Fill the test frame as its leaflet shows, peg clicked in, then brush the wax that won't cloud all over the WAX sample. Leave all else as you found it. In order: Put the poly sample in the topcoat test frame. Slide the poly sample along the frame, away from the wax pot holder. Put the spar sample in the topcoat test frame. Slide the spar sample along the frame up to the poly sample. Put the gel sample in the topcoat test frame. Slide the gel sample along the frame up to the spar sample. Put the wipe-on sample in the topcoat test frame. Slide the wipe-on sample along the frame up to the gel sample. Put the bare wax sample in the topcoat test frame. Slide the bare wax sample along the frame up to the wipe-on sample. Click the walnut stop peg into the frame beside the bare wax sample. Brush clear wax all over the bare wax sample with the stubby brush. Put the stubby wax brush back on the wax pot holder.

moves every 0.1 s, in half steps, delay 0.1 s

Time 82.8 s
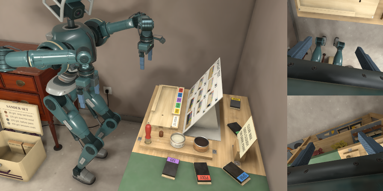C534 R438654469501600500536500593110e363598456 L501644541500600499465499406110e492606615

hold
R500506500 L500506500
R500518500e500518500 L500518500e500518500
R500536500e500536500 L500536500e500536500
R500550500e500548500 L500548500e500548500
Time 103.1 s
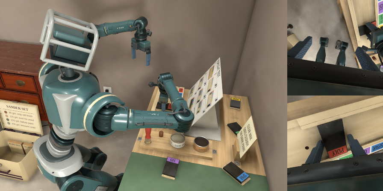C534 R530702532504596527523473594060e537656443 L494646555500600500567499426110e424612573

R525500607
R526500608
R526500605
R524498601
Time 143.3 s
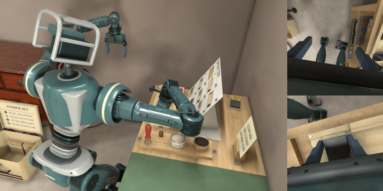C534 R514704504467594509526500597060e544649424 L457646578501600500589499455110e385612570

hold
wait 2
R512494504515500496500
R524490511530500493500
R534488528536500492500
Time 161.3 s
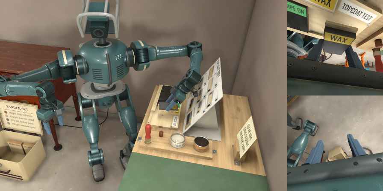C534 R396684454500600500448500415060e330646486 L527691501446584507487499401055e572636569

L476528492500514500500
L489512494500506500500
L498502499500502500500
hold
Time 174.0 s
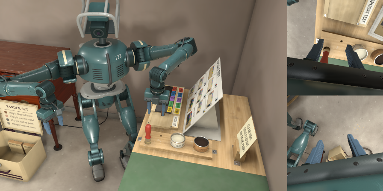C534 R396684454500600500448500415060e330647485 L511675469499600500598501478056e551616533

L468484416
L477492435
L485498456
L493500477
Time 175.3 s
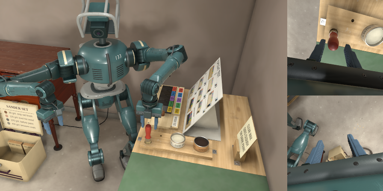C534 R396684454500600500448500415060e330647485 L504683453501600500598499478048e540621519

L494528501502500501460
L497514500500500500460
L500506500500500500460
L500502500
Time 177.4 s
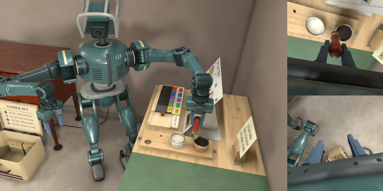C534 R396684454500600500448500415060e330647485 L561671447502600496598498478028e546625522

L536506495
L515504496
L504500498
hold
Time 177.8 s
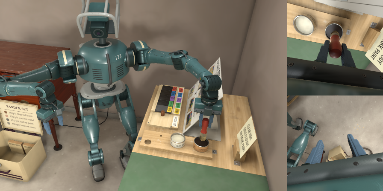C534 R396684454500600500448500415060e330647486 L566671446502600496598497478028e545627520

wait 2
L497510500
L496520499
L500526500
L504524498
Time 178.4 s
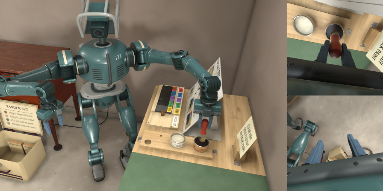C534 R396684454500600500448500415060e330647485 L565674446502600496598497478028e546628521

L506520499
L501512498
L493506502
L485504504
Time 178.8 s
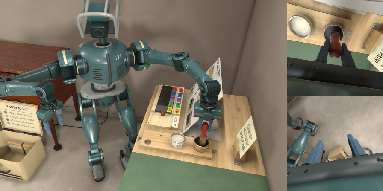C534 R396684454500600500448500415060e330647485 L566678446503600496598497478028e546629521

L492504501
L503504500
hold
hold
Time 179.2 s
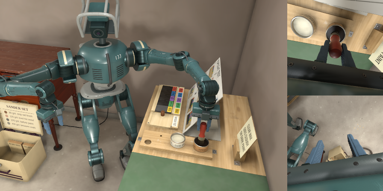C534 R396684454500600500448500415060e330647485 L565678446502600496598497478028e547629521

hold
L502486501
L497470508e503476510
L486458525e519462532
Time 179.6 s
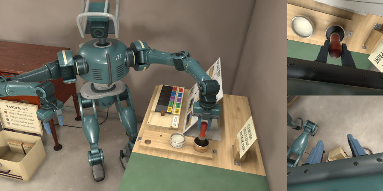C534 R396684453500600500448500415060e330646485 L564675447502600496598497478028e547627522

L476458542
L465468559
L454476573502500501500
L448486581
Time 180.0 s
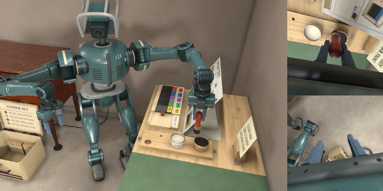C534 R396684454500600500448500415060e330646486 L557668459503600496598496478028e556620536

L447492583503500502500
L445498589
L441502594503500502500
L439506597e525498569
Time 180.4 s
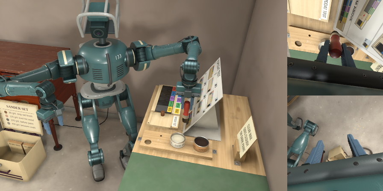C534 R396684454500600500448500415060e330646486 L546667477502600497598497478028e563618552

L439510600503500502500e522502570
L438514601e520510566
L441520598503500502500e516514558
L447520586
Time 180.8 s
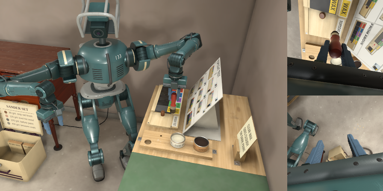C534 R396684454500600500448500415060e330647485 L533670498501600498598498478028e568620566

L457520570503500502500
L468516549
L479512531
L489506514
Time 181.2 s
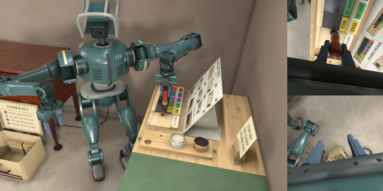C534 R396684454500600500448500415060e330647485 L526674510501600500598499478028e569623572

hold
hold
L509506512
L518514526
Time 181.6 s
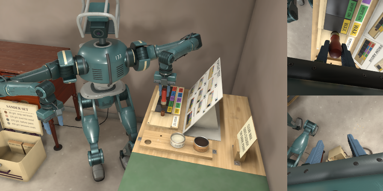C534 R396684454500600500448500415060e330647485 L526675511500600500598500478028e570623573

L523522535
L522528534
L516526525
L509518514
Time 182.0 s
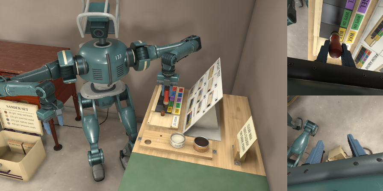C534 R396684454500600500448500415060e330647485 L531680518500600500598500478028e571630581

L504512505
L498508503
L478504506
L454502511e497482480
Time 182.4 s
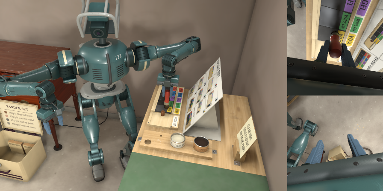C534 R396684454500600500448500415060e330647485 L530681519501600500598499478028e572631581

L442502514e493472472
L448502513
L488502503
L530502493
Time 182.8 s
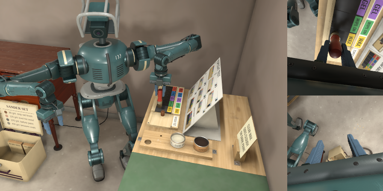C534 R396684454500600500448500415060e330646486 L521681521501600500598499478028e571627577

L555502487
L551502489
L512502497
L470502507
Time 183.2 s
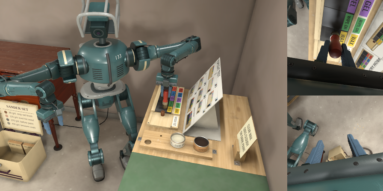C534 R396684454500600500448500415060e330646486 L529681519500600500598500479028e572630581

L445502513
L449502511
L487502498
L528502483
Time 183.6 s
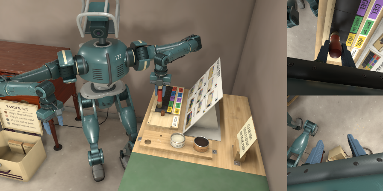C534 R396684454500600500448500415060e330646486 L521681520501600500598499478028e571627577

L552502474e502510517
L548502476
L509502484
L466502495
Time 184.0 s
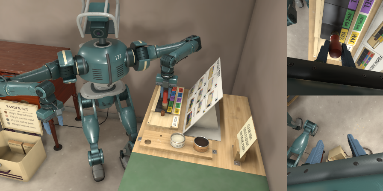C534 R396684454500600500448500415060e330647485 L528681516500600500598500479028e571628578

L443502499500502500500
L447502500
L485502496
L527502491
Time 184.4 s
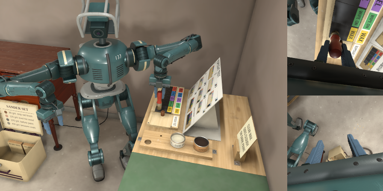C534 R396684454500600500448500415060e330647485 L520681515501600500597499478028e570625572

L552502487
L551502489
L512502497e501498506
L470502507e495482486
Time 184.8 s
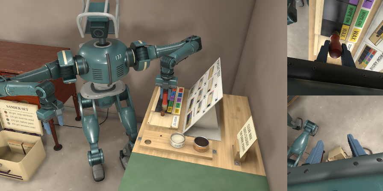C534 R396684454500600500448500415060e330647485 L528681514500600500598500478028e571627576

L445502513
L449502514
L488502503
L530502493
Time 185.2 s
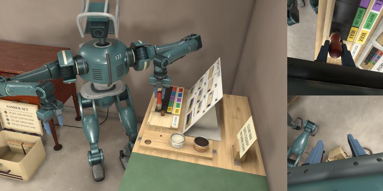C534 R396684454500600500448500415060e330647485 L520681515500600500597499478028e570624572

L555502487
L554500488
L532490494
L507476498
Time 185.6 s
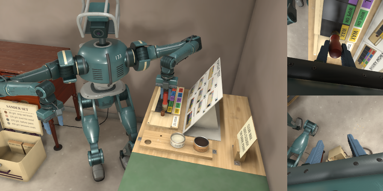C534 R396684454500600500448500415060e330647485 L529681513500600500597500478028e571628576

L486464489
L474464478
L481476483e489470474
L493490492
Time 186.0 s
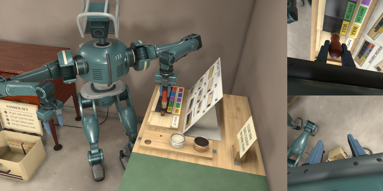C534 R396684453500600500448500415060e330646485 L526674510500600500597500478028e569623572

hold
hold
L491496476
L479492449
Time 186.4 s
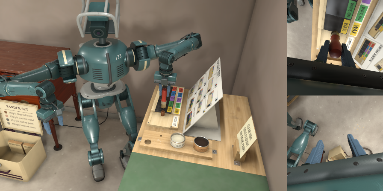C534 R396684454500600500448500415060e330646486 L525674509500600500597500478028e569621570

L470490424
L466490409
L462494398
L460500394
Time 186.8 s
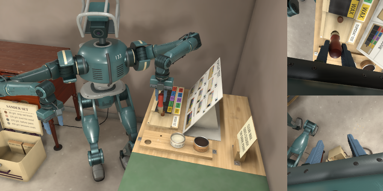C534 R396684454500600500448500415060e330646486 L518672490500600501597500478028e562615551

L457504392e443486404
L458510393e439492408
L461518395
L462524401
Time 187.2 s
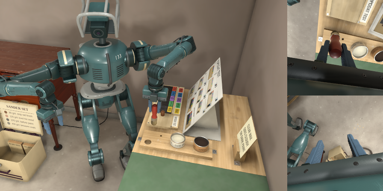C534 R396684454500600500448500415060e330646486 L509674468500600501597500478028e549614531

L469526419
L476526436
L487522460
L494516478
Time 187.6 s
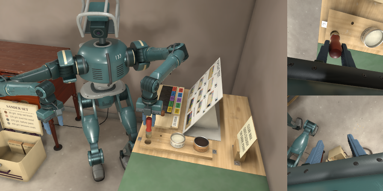C534 R396684454500600500448500415060e330646486 L503679454500600500597500478028e540619520

L499508492
hold
hold
L499506502
L499514502
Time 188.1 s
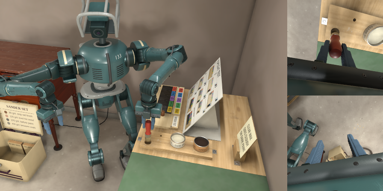C534 R396684454500600500448500415060e330646486 L503681453500600500597500478028e539620519

L502518501
L502520501
L500520500
L500520500
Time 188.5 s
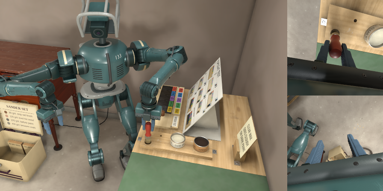C534 R396684454500600500448500415060e330646486 L503685453500600500597500478028e540621518

L500514500
L500508500
hold
hold
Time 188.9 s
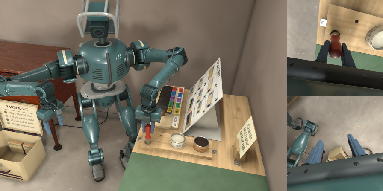C534 R396684454500600500448500415060e330646486 L503687453500600500597500478028e540622518

hold
L500500500500500500521
hold
hold
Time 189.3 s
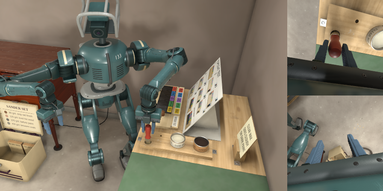C534 R396684454500600500448500415060e330646486 L503687453500600500597500478042e540622518

hold
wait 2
L500492500
L500476500
L499458502
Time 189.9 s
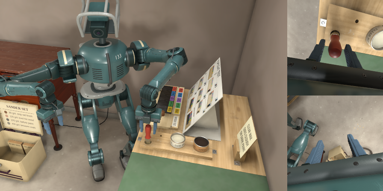C534 R396684454500600500448500415060e330646486 L503686453500600500597500478049e540622518

L499448504
L502446511500500500540
L500448523
L498452536
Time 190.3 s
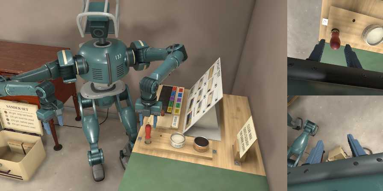C534 R396684454500600500448500415060e330646486 L503675455500600500597500478054e540617521

L497458550e516466535
L496468555e519470537
L497476553
L499484542
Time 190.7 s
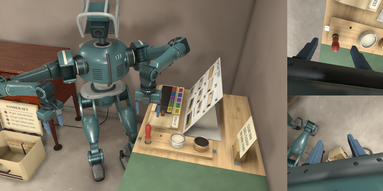C534 R396684454500600500448500415060e330646486 L502667465500600500597500478089e545611529

L499490527
L499494514
L498498506
hold
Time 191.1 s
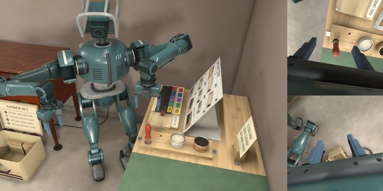C534 R396684454500600500448500415060e330646486 L502665470500600500597500478089e547610532

hold
hold
hold
hold
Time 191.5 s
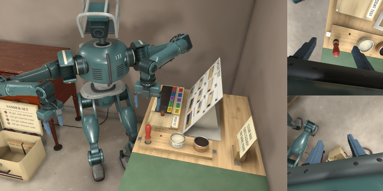C534 R396684454500600500448500415060e330646486 L502665470500600500597500478089e546610531

hold
hold
hold
hold
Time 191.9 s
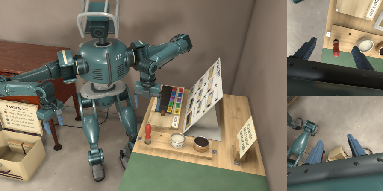C534 R396684454500600500448500415060e330646486 L502665470500600500597500478089e546610531

done
